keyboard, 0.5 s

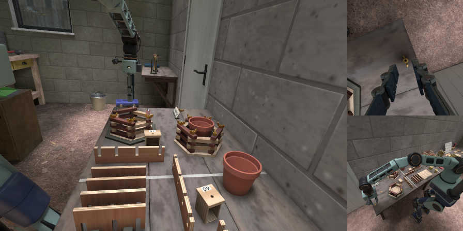R -199 263 852, 0 100 -1, -3 1 100, 30. Base. Camera 334, 3 38 92, 100 -8 0

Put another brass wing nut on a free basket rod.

> a1 f7 s1
